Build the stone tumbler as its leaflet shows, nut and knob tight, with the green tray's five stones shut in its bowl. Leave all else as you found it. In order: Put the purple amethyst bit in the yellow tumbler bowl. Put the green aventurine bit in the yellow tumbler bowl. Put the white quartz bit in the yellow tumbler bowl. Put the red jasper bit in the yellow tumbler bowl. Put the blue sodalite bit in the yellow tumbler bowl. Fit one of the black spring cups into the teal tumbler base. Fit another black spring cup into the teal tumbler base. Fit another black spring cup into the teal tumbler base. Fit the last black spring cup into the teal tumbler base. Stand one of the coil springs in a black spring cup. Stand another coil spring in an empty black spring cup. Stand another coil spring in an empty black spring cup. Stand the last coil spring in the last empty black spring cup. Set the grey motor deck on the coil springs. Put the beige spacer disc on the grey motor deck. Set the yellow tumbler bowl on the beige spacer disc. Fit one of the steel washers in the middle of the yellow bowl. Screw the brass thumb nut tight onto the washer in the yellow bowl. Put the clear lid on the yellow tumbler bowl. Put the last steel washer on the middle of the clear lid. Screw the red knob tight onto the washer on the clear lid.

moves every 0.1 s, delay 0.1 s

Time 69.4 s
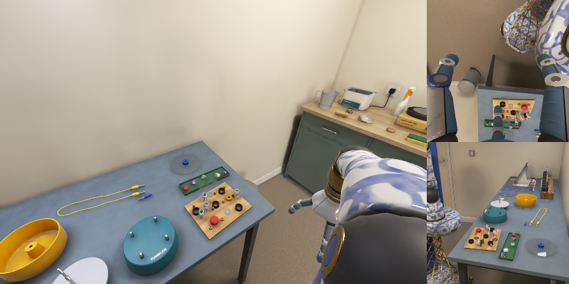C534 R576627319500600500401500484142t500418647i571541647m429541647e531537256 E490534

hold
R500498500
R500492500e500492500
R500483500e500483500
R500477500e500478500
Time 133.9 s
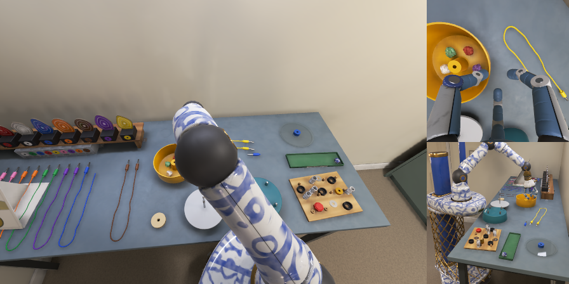C553 R484660369491597521599506516039t500472646i524514647m476514647e499557286 E519552

R555502510492513504500
R556503510493513503500
R555504509493513503500
R555505509493512503500
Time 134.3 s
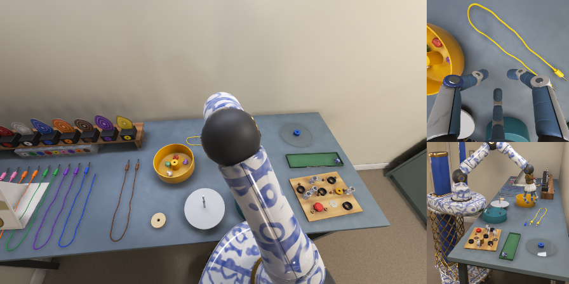C553 R508662372489599512599512495039t500472646i524514647m476514647e509557295 E519552

R556506510493512502500
R555506510493512502500
R554507509493512502500
R555507509493513501500
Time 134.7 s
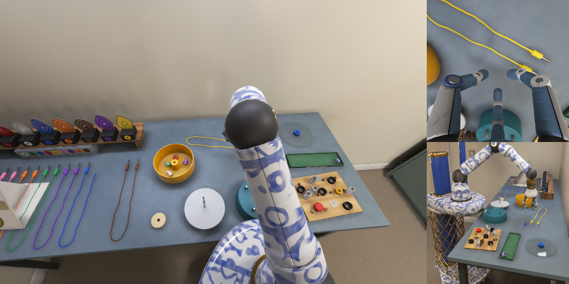C553 R531664376487599504596514476039t500472646i524514647m476514647e520562305 E519552

R555508509493513501500e523522524
R555509509492514501500
R554510509491515501500
R553510509491516501500
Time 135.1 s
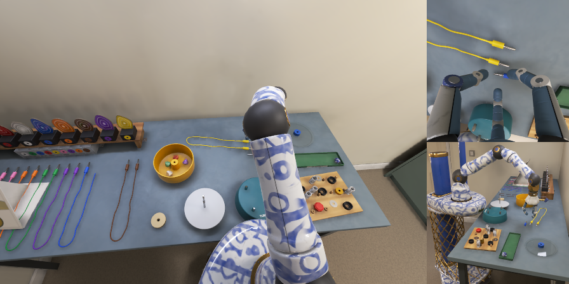C553 R554668379485599495589511456039t500472646i524514647m476514647e531572316 E519552

R548511508491516500500
R542512507491516500500
R532511506491516499500
R524510504491515499500
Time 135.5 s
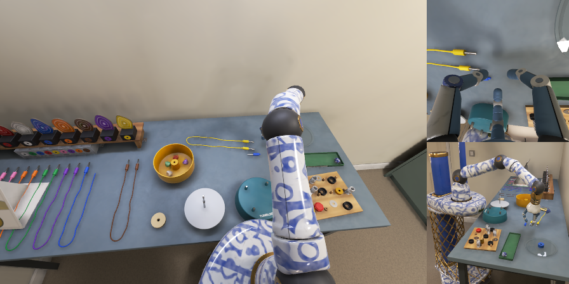C553 R572673382483597485575504435039t500472646i524514647m476514647e545586323 E519552

R513508502493511499500
R505505500495507499500
R501502500
R500501500499502500500
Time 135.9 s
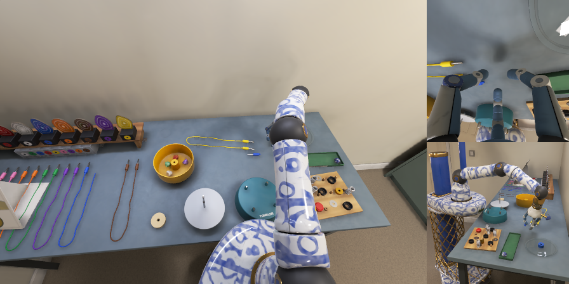C553 R575675383482596480568497426039t500472646i524514647m476514647e551593325 E519552

hold
hold
hold
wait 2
R509498498501501499500
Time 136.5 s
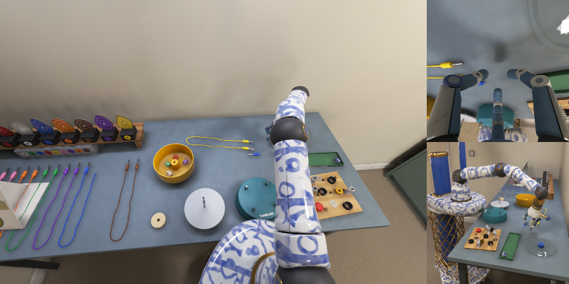C553 R575675383481596480567497425039t500472646i524514647m476514647e551594325 E519552

R519497494501503498500t500499500i501501500m499501500
R532495489501505497500
R542493487501507496500
R548492486502507496500
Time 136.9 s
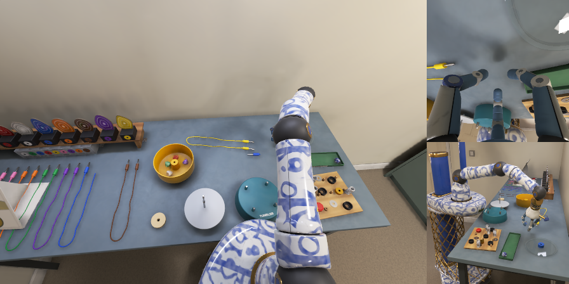C553 R585674380483597482562496422041t500471646i525514647m476514647e555590324 E519552

R549493484502507496500
R548493484502507496500e518497497
R549493484502507496500
R549494485502507496500
